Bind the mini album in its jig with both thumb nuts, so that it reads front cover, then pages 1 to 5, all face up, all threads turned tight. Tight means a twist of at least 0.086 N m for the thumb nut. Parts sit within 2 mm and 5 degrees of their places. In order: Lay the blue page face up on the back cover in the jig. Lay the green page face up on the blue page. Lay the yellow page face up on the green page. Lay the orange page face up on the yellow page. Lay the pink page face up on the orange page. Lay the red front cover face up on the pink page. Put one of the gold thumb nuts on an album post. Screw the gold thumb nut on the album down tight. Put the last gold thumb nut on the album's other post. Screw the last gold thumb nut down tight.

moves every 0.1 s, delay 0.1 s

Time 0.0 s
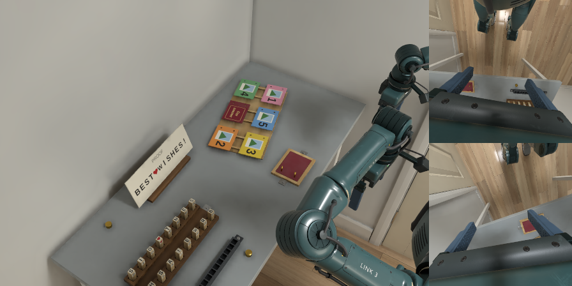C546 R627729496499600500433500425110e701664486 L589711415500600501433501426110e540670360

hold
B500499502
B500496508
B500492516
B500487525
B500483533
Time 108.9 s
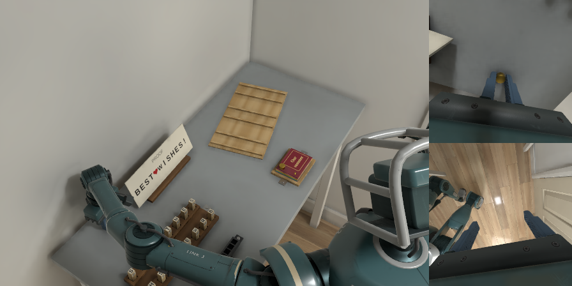C546 R644756459499600501556500583095e699670418 L419787443501600500459500409019e461718383

L501470501500499500500e497482495
L506462502500490500500
L514464504500480500500
L531477510500469500500
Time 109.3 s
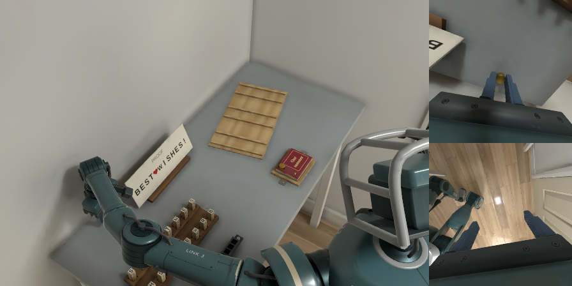C546 R644756459499600501556500583095e699671418 L420777444501600500464501407019e460712381

L546490515500461500500
L556498518500457500500
L558499518500456500500
L558500518500456500500
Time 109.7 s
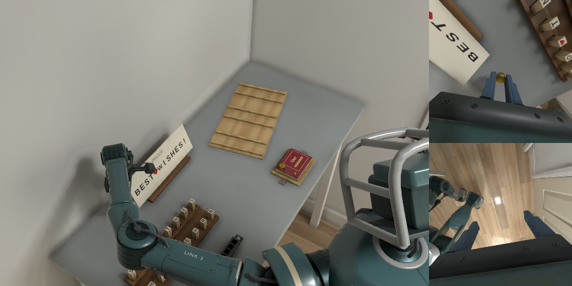C546 R644756459499600501556500583095e699670418 L438771449500600501516500401019e459708378

L558500519500456500500
L559500519500456500500
L559499519501456500500e509493520
L559499519501456500500e511493522
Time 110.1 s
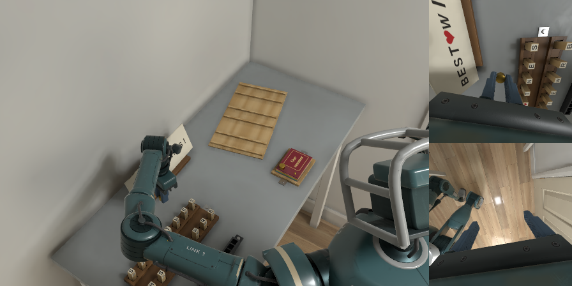C546 R644756459499600501556500583095e699670418 L463770457500600500572500431019e461707383

L558499519500456500500e514493525
L558500518500456499500e517495529
L558500519501455500500e520494530
L558500519501456500500
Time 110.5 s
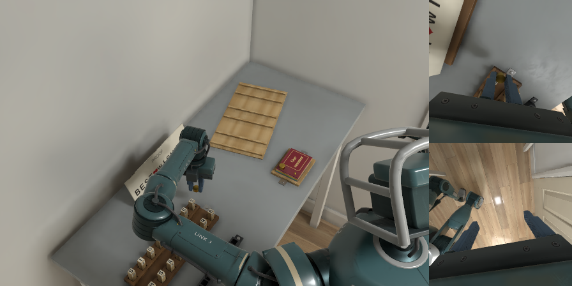C546 R644756459500600501556500583095e699670418 L488770465500600500599500488019e467704394

L558499519500456500500
L558499518500456500500
L558499518500456500500
L558499519501456500500
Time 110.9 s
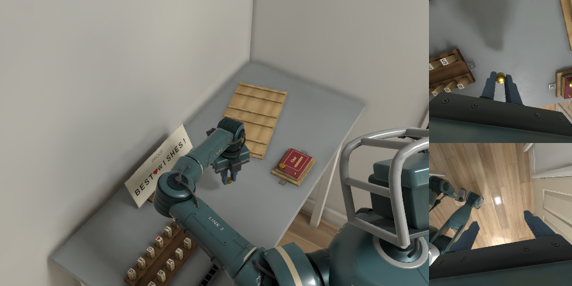C546 R644756459500600501556500583095e699670418 L513770473500600500586500550019e479702408

L558500519501456500500
L558500518500456500500
L558499518500456500500
L558499519501456500500e552499522
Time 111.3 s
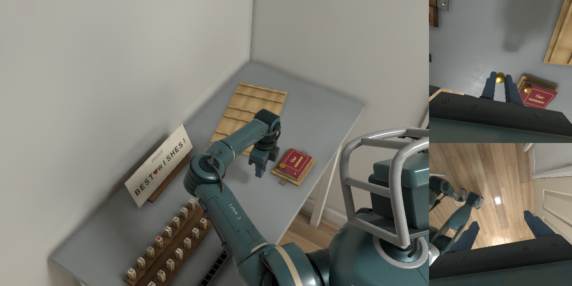C546 R644756459500600501556499583095e699670418 L538770481500600500538500592019e496702421

L556499518501457500500
L545500515501460500500
L533504510500466500500
L519510506500478500500
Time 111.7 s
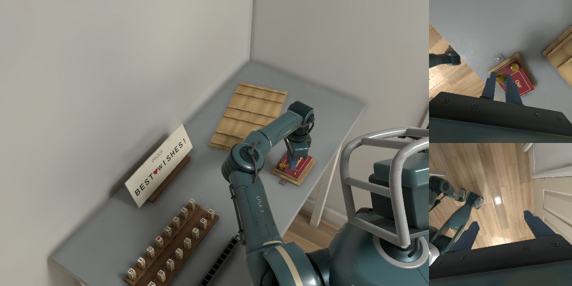C546 R644756459499600501556499583095e699670418 L562770489500600500477500597019e518703429

L509515503500491500500
L502511501
L500504500501500500500
hold
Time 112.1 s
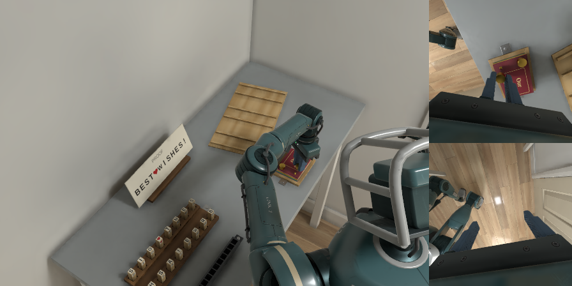C546 R644756459499600501556500583095e699670418 L567774490500600499458501591019e525706430

hold
L495504498
L492508495
L494509496
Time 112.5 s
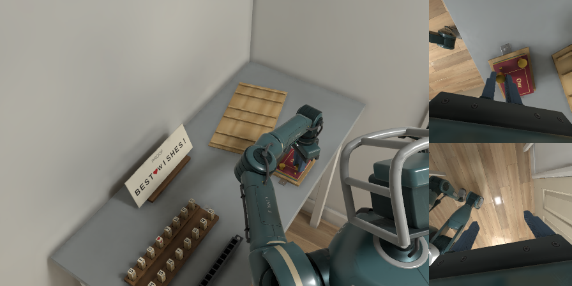C546 R644756459499600501556500583095e699670418 L566775490500600500458500591019e524706430

L498508498
L500507500
L500505500
L500503500
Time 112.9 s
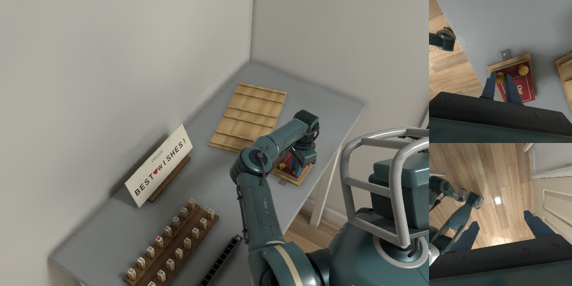C546 R644756459499600501556500583095e699670418 L565779489500600500458500591019e522708430

hold
hold
L500500500499524499500
L500501500499547499500
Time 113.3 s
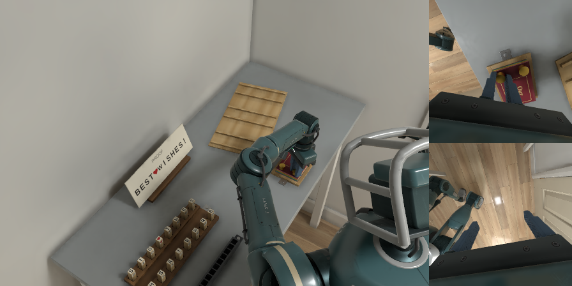C546 R644756459499600501556500583095e699670418 L565779489500600501458499591019e522708430

L500501500499557500500
L500501500499557500500
L500501500499558500500
L500501500499558500500
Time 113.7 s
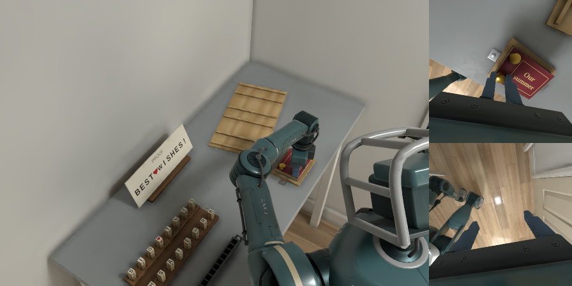C546 R644756459499600501556500583095e699670418 L565779489500600500532500595019e521710430

L500501500499558500500
L500501500499558500500
L500501500499558499500
L500501500499557499500
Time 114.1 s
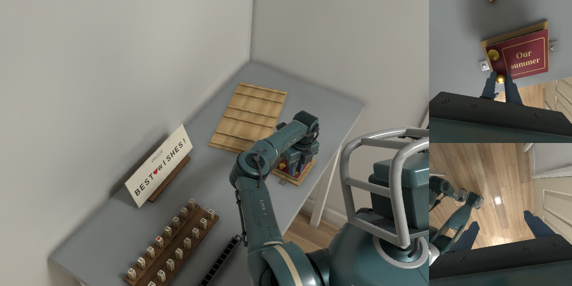C546 R644756459499600501556500583095e699670418 L565780489500600500593500537019e521711430

L500501500500557500500
L500501500500558500500
L500501500499558499500
L500501500499558499500
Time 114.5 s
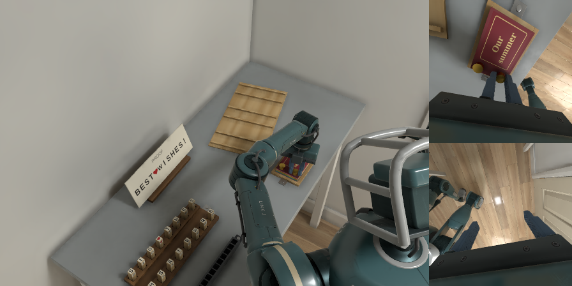C546 R644756459499600501556500583095e699670418 L564780489500600500589500455019e521712430

L501501500500558499500
L501501500500558499500
L501501500499558500500
L501501500499558500500
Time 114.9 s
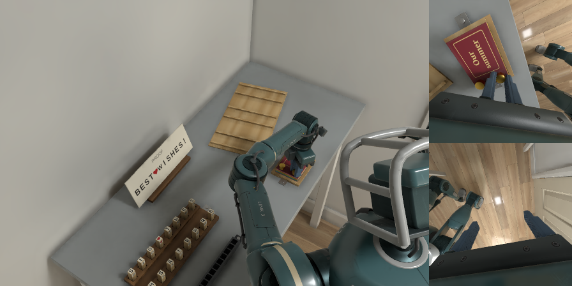C546 R644756459499600501556500583095e699670418 L564780489500600500525500403019e520714430

L501501500499558499500
L500501500499558499500
L500501500499558500500
L500501500499558500500
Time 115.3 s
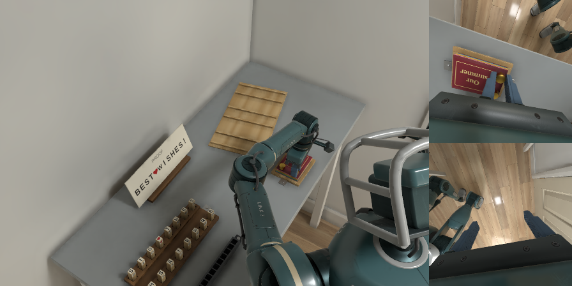C546 R644756459499600501556500583095e699670418 L565780489500600500443500418019e520714430

L500501500499558500500
L500501500500558500500
L500501500500558500500
L500501500499554500500
